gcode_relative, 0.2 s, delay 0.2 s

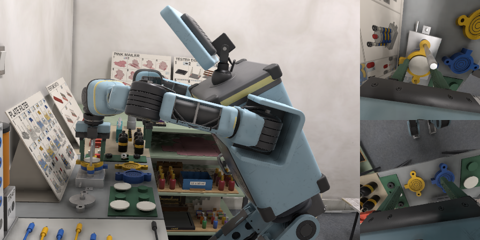R 366 -120 121, 0 0 -100, -1 100 0, 101. L 557 -22 82, 0 0 -100, -100 0 0, 55. Base. Camera 467 1206 484, -16 -97 -20, -99 14 9

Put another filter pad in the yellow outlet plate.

T2 G91 G1 X0.0 Y0.0 Z0.3 A0.0 B0.0 C0.0 S65.0
